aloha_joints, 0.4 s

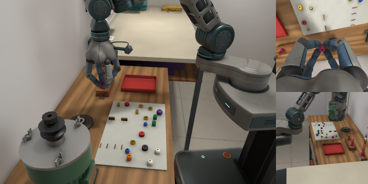R joints 37 -52 33 78 0 69 -9, 629 16 164, 0 0 -100, 91 40 0, 20, tips 0 -18 157, 19 0 158, 0 20 157, -19 0 158. Torso joints 522. Base. Camera 571 719 555, -8 -84 -53, -100 9 1
[0.643, -0.901, 0.571, 1.367, -0.002, 1.207, -0.156, 0.12, 0.000, -0.018, 0.157, 0.019, 0.000, 0.158, 0.000, 0.020, 0.157, -0.019, 0.000, 0.158, 0.522, 0.000, 0.000, 0.000]

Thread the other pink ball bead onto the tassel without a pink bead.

[0.734, -0.826, 0.572, 1.235, 0.028, 1.344, -0.464, 0.03, 0.000, -0.015, 0.156, 0.014, 0.000, 0.155, 0.000, 0.017, 0.156, -0.014, 0.000, 0.155, 0.520, 0.000, 0.000, 0.000]
